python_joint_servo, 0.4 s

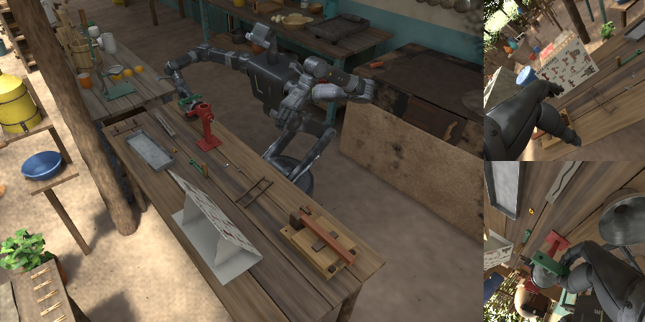R joints 93 75 -79 100 139 -74 110, 455 -231 212, 0 100 1, 0 1 -100, 18, tips 15 30 124, 24 63 125, 6 64 125, -10 43 56, -22 42 51. L joints 41 114 7 101 114 -86 13, 352 454 397, 0 0 -100, -100 0 0, 96, tips 15 12 123, 21 -106 124, 4 -106 125, -13 -107 122, -28 -104 102. Torso joints 183. Base. Camera 1114 1246 1171, -41 -62 -67, -81 59 -5
right.servo_j([1.625, 1.313, -1.374, 1.752, 2.423, -1.290, 1.916])
right.gripper.move(0.018)
right.move_thumb(0.015, 0.030, 0.124)
right.move_index(0.024, 0.063, 0.125)
right.move_middle(0.006, 0.064, 0.125)
right.move_ring(-0.010, 0.043, 0.056)
right.move_little(-0.022, 0.042, 0.051)
left.servo_j([0.711, 1.994, 0.126, 1.765, 1.988, -1.508, 0.232])
left.gripper.move(0.096)
left.move_thumb(0.015, 0.012, 0.123)
left.move_index(0.021, -0.106, 0.124)
left.move_middle(0.004, -0.106, 0.125)
left.move_ring(-0.013, -0.107, 0.122)
left.move_little(-0.028, -0.104, 0.102)
torso.move(0.183)
base.move(0.000, 0.000, 0.000)

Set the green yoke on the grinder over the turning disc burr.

right.servo_j([1.647, 1.277, -1.437, 1.784, 2.406, -1.210, 1.935])
right.gripper.move(0.004)
right.move_thumb(0.018, 0.055, 0.115)
right.move_index(0.022, 0.050, 0.121)
right.move_middle(0.006, 0.051, 0.120)
right.move_little(-0.021, 0.042, 0.051)
left.servo_j([0.711, 1.994, 0.125, 1.767, 1.988, -1.508, 0.233])
